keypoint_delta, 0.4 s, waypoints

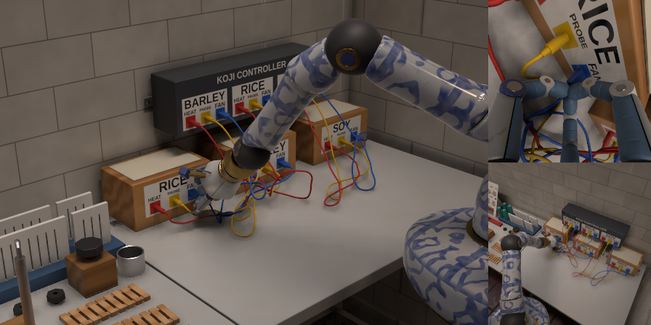R -107 700 1483, -46 67 58, 39 -43 81, 0, tips 0 -9 133, 5 3 130, -8 5 133. Base. Camera 1548, -1 38 92, 100 1 0

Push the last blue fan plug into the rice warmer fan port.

R502500498495506489506495511t500494500i508505502m495502500 B500500500
